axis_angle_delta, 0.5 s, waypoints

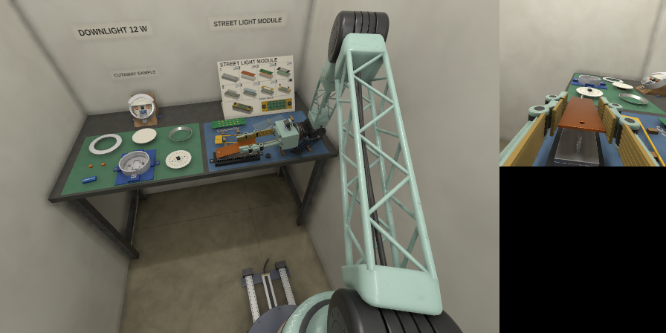R 792 63 82, 0 99 -11, 100 0 0, 58. Camera 57 194 755, 65 -14 -74, -21 -98 0

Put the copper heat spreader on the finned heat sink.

position: 0.0 -0.3 -0.1; rotation: 1.00 0.02 0.02 8.9; gripper: 5.0
